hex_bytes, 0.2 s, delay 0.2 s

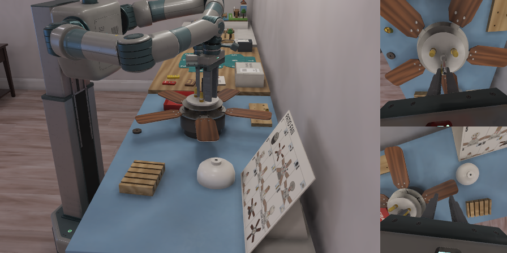R 73 512 1341, 0 100 0, -49 0 -87, 35. L 42 574 1536, 0 98 -21, 100 0 0, 14. Base. Camera 771, -1 43 90, 100 1 0

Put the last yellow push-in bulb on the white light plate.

800800800800800800B96800800800800800800BBC800800800
